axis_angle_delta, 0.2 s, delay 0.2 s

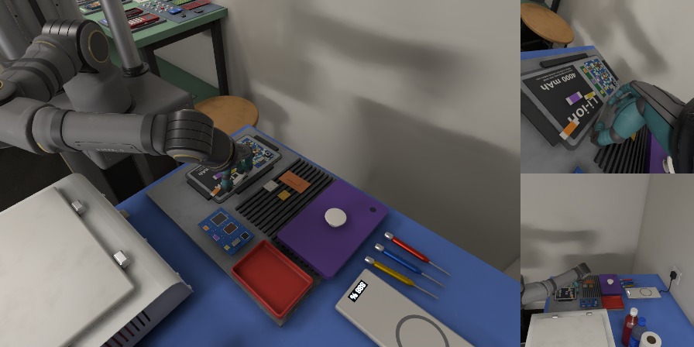R 467 62 35, 0 -1 -100, -10 99 -1, 23, tips 14 14 91, 14 63 92, 6 37 56. Base. Camera 807 -229 501, -48 51 -71, 75 67 -3

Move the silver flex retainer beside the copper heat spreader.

position: 1.5 2.9 0.0; rotation: 0.00 -0.01 -1.00 20.5; gripper: 0.9; thumb: 0.0 0.9 -0.2; index: 0.1 -0.9 -0.3; middle: 0.0 0.1 -0.3
base: 0.0 0.0 0.0
